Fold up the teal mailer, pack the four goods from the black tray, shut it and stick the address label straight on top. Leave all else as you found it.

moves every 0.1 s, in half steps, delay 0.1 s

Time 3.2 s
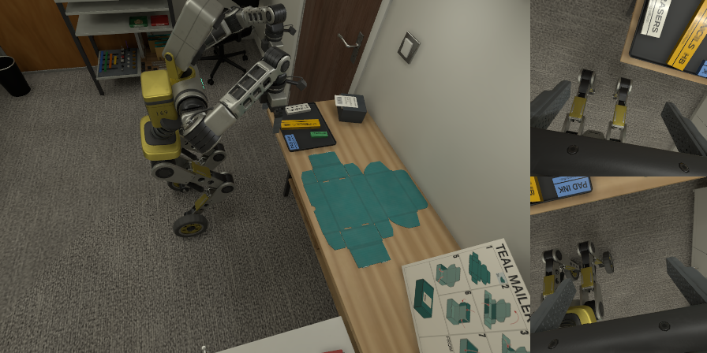C554 R515668428500600500530500405110e466646387 L517677517500600500530500405110e477654568

hold
R500496500 L500496500
R500486500e500486500 L500486500e500486500
R500472500e500470500 L500470500e500470500
R500458500e500458500 L500458500e500458500
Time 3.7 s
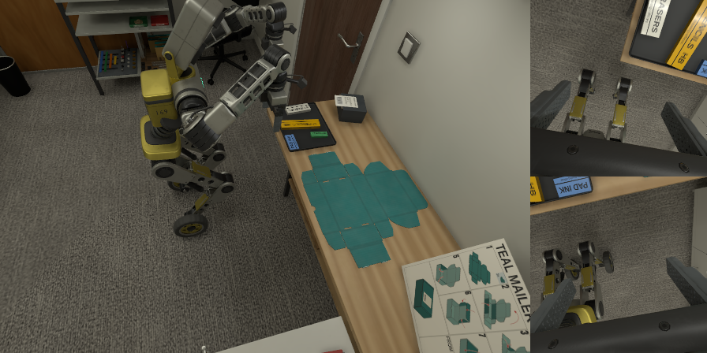C554 R515665428500600500530500405110e466645387 L517675517500600500530500405110e477653568

R500448500e500452503 L500450500e499454496
R500450500e500454503 L500450500e499454496
R500456500e500458500 L500456500e499458499
R500460500e500460500 L500460500e500460500
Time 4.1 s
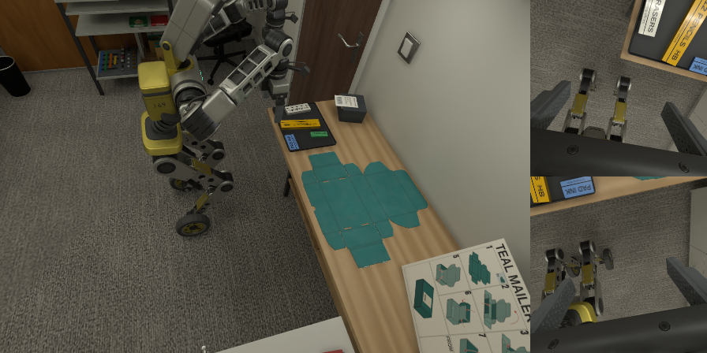C554 R515655428500600500530500404110e466635387 L517664517500600500530500405110e477644567

R500462500e500460500 L500462500e500460500
R500462500e500460500 L500462500e500460500
R500460500e500460500 L500460500e500460500
R500460500e500460500 L500460500e500460500
